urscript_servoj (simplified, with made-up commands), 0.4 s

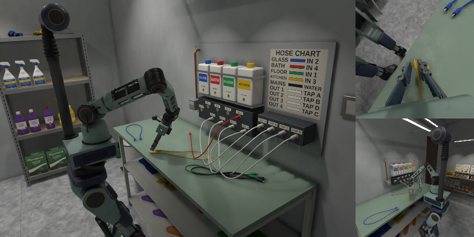R joints 44 64 54 112 -35 52 -108, 377 84 52, -35 35 -87, 70 71 0, 23. Torso joints 399. Base. Camera -203 -1215 700, 48 82 -32, 85 -53 -6
servoj([0.7761, 1.1131, 0.9480, 1.9548, -0.6043, 0.9085, -1.8850])
rq_move(213)
set_torso([0.399])
set_base([0.000, 0.000, 0.0000])

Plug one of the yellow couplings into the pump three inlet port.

servoj([0.7511, 1.1575, 0.9097, 1.9365, -0.6322, 0.8790, -1.8912])
